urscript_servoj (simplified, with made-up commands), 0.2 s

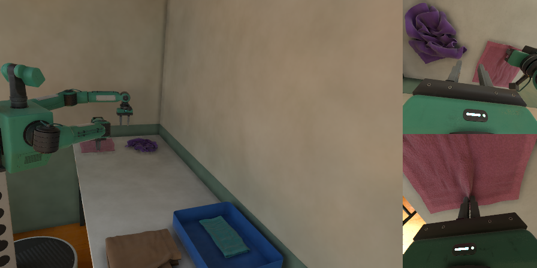R joints 82 -18 -100 47 -91 79 3, 615 215 20, 0 0 -100, 89 -46 0, 4. L joints 96 13 -94 43 96 -92 -83, 798 155 198, 0 0 -100, -92 39 0, 40. Torso joints 594. Base. Camera -457 -1585 889, 74 59 -32, 65 -76 11
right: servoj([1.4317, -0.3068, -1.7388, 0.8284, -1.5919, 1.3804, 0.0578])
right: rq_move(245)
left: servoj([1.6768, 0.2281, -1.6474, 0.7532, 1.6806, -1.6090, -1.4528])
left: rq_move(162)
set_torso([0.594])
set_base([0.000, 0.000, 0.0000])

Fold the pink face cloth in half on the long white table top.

right: servoj([1.4437, -0.2235, -1.7431, 0.9728, -1.5978, 1.3758, 0.1196])
right: rq_move(255)
left: servoj([1.6896, 0.2587, -1.6861, 0.8127, 1.7140, -1.5870, -1.4270])
set_base([0.000, 0.000, 0.0005])
